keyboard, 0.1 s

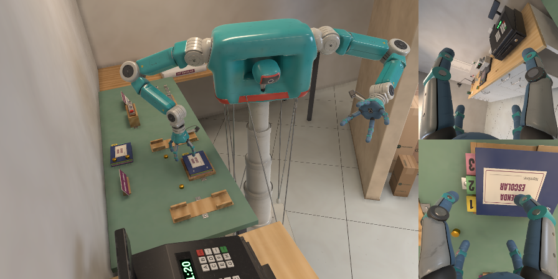R -206 893 1179, -1 100 0, -40 0 -92, 110, tips 0 -66 124, 59 0 124, 0 57 123, -58 0 123. L 490 610 904, -61 11 -78, -71 36 61, 126, tips 0 73 123, 73 0 123, 0 -73 123, -73 0 123. Base. Camera 964, -5 57 82, 100 8 0

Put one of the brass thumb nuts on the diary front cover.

R> a5 w2 q11 x18 thumb 0 2 0 index -4 0 0 middle 0 -3 0 ring 3 0 0
